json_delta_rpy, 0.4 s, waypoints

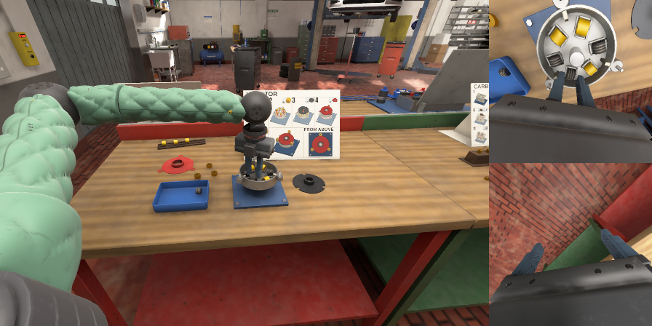R 660 -560 224, 0 0 -100, 0 100 0, 110. L 645 313 107, 0 0 -100, 10 -100 0, 23. Head 31 32. Camera 137 44 504, 72 43 -54, 51 -86 0

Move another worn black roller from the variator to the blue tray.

{"right": {"position": {"x": 0.5, "y": -0.1, "z": -0.3}, "rotation": {"roll": -0.1, "pitch": 0.0, "yaw": 0.0}}, "left": {"position": {"x": 1.4, "y": -0.4, "z": -21.8}, "rotation": {"roll": -0.2, "pitch": 0.0, "yaw": 0.0}}, "head": {"pan": -0.1, "tilt": 0.0}}
